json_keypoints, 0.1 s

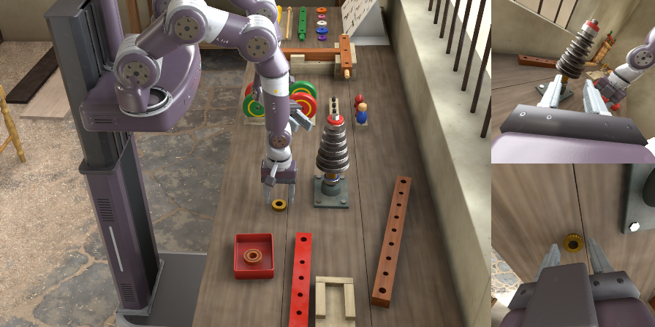R 384 -141 835, 0 0 -100, 100 -3 0, 56. L 443 52 953, 58 -82 -5, -77 -56 30, 42. Base. Camera 447 -1319 1869, -10 79 -61, 99 9 -5
{"right": {"points": [384.6, -140.8, 954.7, 346.3, -139.5, 834.8, 422.3, -141.7, 834.6]}, "left": {"points": [374.0, 150.3, 959.9, 419.2, 34.9, 962.9, 467.0, 69.9, 944.0]}, "base": [0.0, 0.0, 0.000]}

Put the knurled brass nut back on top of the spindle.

{"right": {"points": [383.9, -140.3, 939.3, 345.9, -139.0, 819.3, 421.9, -141.2, 819.3]}, "left": {"points": [374.0, 150.2, 959.8, 419.1, 34.8, 962.9, 467.0, 69.8, 944.0]}, "base": [-0.1, 0.0, 0.000]}
